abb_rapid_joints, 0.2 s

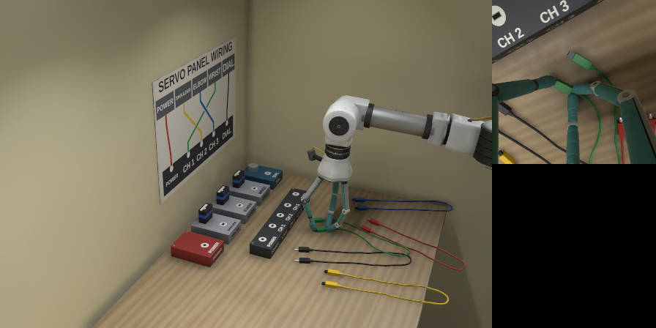R joints 93 79 -73 75 -93 93 -26, 567 -564 773, 3 2 -100, -93 -38 -3, 20, tips 0 -36 199, 7 1 201, -6 2 201. Torso joints 169. Base. Camera 503 700 1587, 19 -87 -46, -97 -22 1
MoveAbsJ [92.9,78.6,-73.5,75.0,-92.7,92.8,-26.3], vmax, fine, tool0;
g_MoveTo 20.3;
Set_thumb [0.0,-36.3,199.1];
Set_index [6.9,0.8,200.6];
Set_middle [-6.2,1.5,200.7];
Set_torso [169.2];
Set_base [0.0,0.0,0.0];

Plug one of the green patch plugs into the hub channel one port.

MoveAbsJ [92.7,78.6,-73.6,74.9,-92.7,92.6,-26.3], vmax, fine, tool0;
g_MoveTo 19.9;
Set_thumb [0.0,-34.1,198.6];
Set_index [4.4,6.8,197.6];
Set_middle [-6.2,6.5,197.8];
Set_base [0.1,0.0,0.0];
